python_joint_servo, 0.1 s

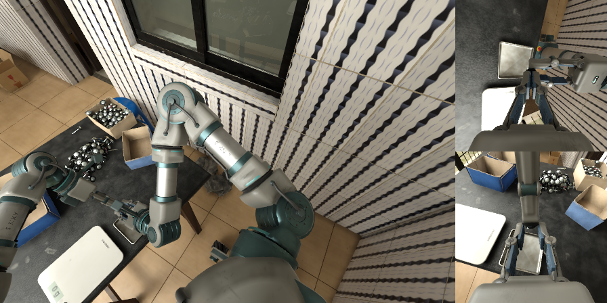R joints 117 16 -129 137 -154 89 -55, 470 -53 132, 88 7 -47, 14 -98 11, 24. L joints 101 4 -96 59 -53 96 -28, 495 -47 157, -47 -16 -87, -87 -7 49, 2. Torso joints 282. Base. Camera 86 -60 791, 28 -45 -85, -85 -53 0
right.servo_j([2.036, 0.282, -2.247, 2.389, -2.695, 1.556, -0.959])
right.gripper.move(0.024)
left.servo_j([1.766, 0.078, -1.684, 1.035, -0.933, 1.677, -0.495])
left.gripper.move(0.002)
torso.move(0.282)
base.move(0.000, 0.000, 0.000)

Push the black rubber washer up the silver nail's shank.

right.servo_j([2.030, 0.281, -2.252, 2.389, -2.702, 1.560, -0.955])
right.gripper.move(0.031)
left.servo_j([1.767, 0.076, -1.684, 1.033, -0.933, 1.677, -0.495])
left.gripper.move(0.000)
